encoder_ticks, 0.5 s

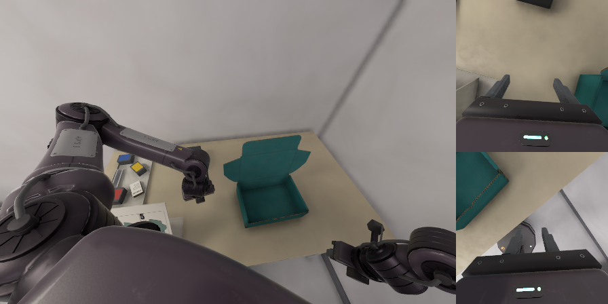R joints 95 72 -119 137 -66 -26 -31, 333 -248 172, 20 0 -98, 0 -100 0, 40. L joints 84 60 -117 129 -73 -40 22, 340 275 129, 23 22 -95, 69 -73 0, 93. Torso joints 899. Base. Head 26 49. Camera 124 37 748, 59 29 -75, 43 -90 0
3133,2872,690,3601,1303,1748,1694,40,2999,2731,716,3518,1212,1588,2304,93,899,0,0,2048,2341,2602

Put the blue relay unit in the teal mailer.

3132,2877,690,3599,1305,1750,1687,40,2999,2725,717,3517,1208,1589,2312,93,899,-7,51,1969,2340,2602
